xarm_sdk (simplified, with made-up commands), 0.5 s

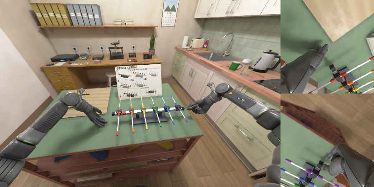R 467 -454 78, 19 93 -32, -3 -32 -95, 4, tips 15 33 124, 16 61 126, 6 44 75, -10 40 66, -22 39 60. L 525 96 88, 0 -95 -32, -4 -32 95, 17, tips 59 -102 76, 24 -137 103, 4 -131 120, -17 -135 106, -40 -116 92. Base. Head -12 36. Camera 88 -23 557, 77 -17 -61, -21 -98 0
right.set_servo_cartesian([466.6, -454.0, 78.2, -108.8, -1.8, -11.2])
right.set_gripper_position(34)
right.move_thumb(14.6, 33.3, 124.4)
right.move_index(15.7, 60.5, 125.9)
right.move_middle(6.4, 43.9, 74.5)
right.move_ring(-9.9, 40.1, 66.1)
right.move_little(-21.6, 38.7, 60.0)
left.set_servo_cartesian([525.3, 96.5, 87.8, 108.9, -2.3, -1.0])
left.set_gripper_position(151)
left.move_thumb(58.5, -101.8, 75.7)
left.move_index(23.9, -136.9, 103.5)
left.move_middle(3.8, -130.9, 120.3)
left.move_ring(-16.6, -134.7, 106.4)
left.move_little(-40.2, -116.4, 91.8)
base.move(0.0, 0.0, 0.0)
head.move(-12.0, 36.1)

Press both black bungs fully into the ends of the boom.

right.set_servo_cartesian([468.3, -453.1, 78.1, -108.9, -1.7, -11.2])
right.set_gripper_position(35)
right.move_thumb(15.0, 33.4, 124.6)
right.move_index(16.0, 59.9, 126.1)
right.move_middle(6.4, 43.9, 74.6)
right.move_ring(-9.9, 40.5, 65.8)
right.move_little(-21.4, 38.7, 60.0)
left.set_servo_cartesian([525.9, 101.2, 78.9, 109.4, -2.0, -0.9])
left.set_gripper_position(0)
left.move_thumb(22.3, -45.5, 81.0)
left.move_index(17.5, -49.4, 125.1)
left.move_middle(5.5, -43.6, 79.3)
left.move_ring(-10.4, -40.0, 66.8)
left.move_little(-22.3, -38.6, 61.4)
base.move(0.1, 0.3, 0.1)
